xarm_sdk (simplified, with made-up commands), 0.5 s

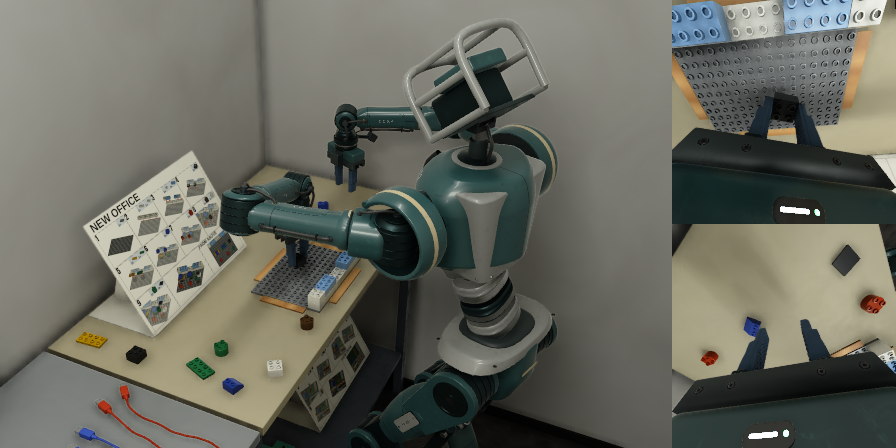R 573 -197 105, 0 -1 -100, -100 10 0, 46. L 440 121 65, 0 1 -100, -2 100 1, 31. Base. Camera -675 1156 1103, 59 -62 -52, -72 -69 1
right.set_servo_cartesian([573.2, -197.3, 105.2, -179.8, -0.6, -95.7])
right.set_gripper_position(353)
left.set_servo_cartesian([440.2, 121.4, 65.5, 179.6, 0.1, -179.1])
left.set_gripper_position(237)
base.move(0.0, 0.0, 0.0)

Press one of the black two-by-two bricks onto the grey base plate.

right.set_servo_cartesian([573.1, -197.1, 105.3, -179.8, -0.6, -95.7])
left.set_servo_cartesian([458.2, 26.3, 44.1, 179.8, 0.5, -161.6])
left.set_gripper_position(2)
base.move(0.0, 0.1, 0.0)
